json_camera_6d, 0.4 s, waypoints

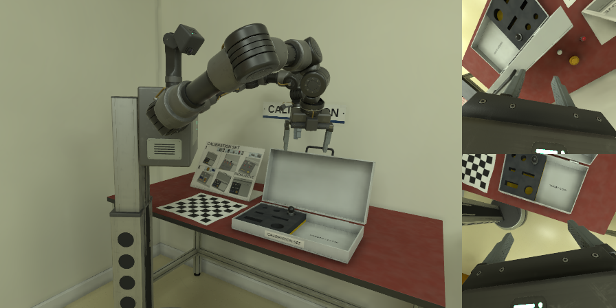R 232 -22 973, -1 86 51, 100 4 -5, 110. L 321 -86 1509, -6 100 -4, 1 4 100, 54. Base. Camera 553, 3 -98 -19
{"right": {"position": [0.232, -0.022, 0.973], "rotation": [0.067, -0.506, 0.860, 0.998, 0.044, -0.052], "gripper": 0.110}, "left": {"position": [0.321, -0.086, 1.509], "rotation": [-0.998, -0.064, 0.008, 0.006, 0.041, 0.999], "gripper": 0.054}, "base": [0.000, 0.000, 0.000]}

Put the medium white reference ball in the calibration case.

{"right": {"position": [0.233, -0.022, 0.972], "rotation": [0.067, -0.506, 0.860, 0.998, 0.044, -0.051], "gripper": 0.110}, "left": {"position": [0.314, -0.004, 1.568], "rotation": [-0.858, -0.123, -0.498, -0.504, 0.026, 0.863], "gripper": 0.054}, "base": [0.000, 0.000, 0.000]}
